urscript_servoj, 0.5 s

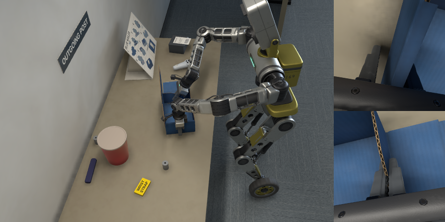R joints 80 32 -103 99 -136 66 -97, 533 -110 41, 55 0 -84, -1 -100 0, 2. L joints 95 18 -125 71 -76 63 -132, 526 138 20, 1 6 -100, 0 -100 -6, 29. Torso joints 375. Base. Camera 572 1340 1501, 1 -68 -73, -99 8 -8
servoj([1.3925, 0.5522, -1.7900, 1.7305, -2.3758, 1.1526, -1.6986]) # right
rq_move(250) # right
servoj([1.6571, 0.3153, -2.1783, 1.2368, -1.3225, 1.0933, -2.3036]) # left
rq_move(189) # left
set_torso([0.375])
set_base([0.000, 0.000, 0.0000])

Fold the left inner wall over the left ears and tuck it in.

servoj([1.3933, 0.5527, -1.7903, 1.7321, -2.3729, 1.1519, -1.7008]) # right
rq_move(255) # right
servoj([1.6566, 0.2987, -2.1854, 1.2319, -1.3321, 1.1163, -2.2856]) # left
rq_move(171) # left
set_torso([0.373])
